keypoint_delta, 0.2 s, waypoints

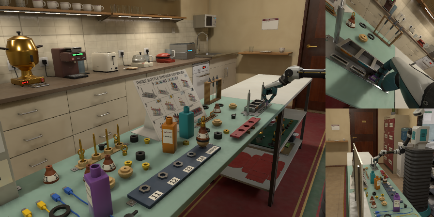R 644 413 1450, -8 99 7, -77 -11 63, 0, tips 15 39 124, 23 54 125, 6 54 125, -10 43 56, -22 42 51. Base. Camera 459, -1 29 96, 100 3 0

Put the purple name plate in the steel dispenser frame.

R499504500t502513496i499493497m499494497r500500500l500500500 B500500500
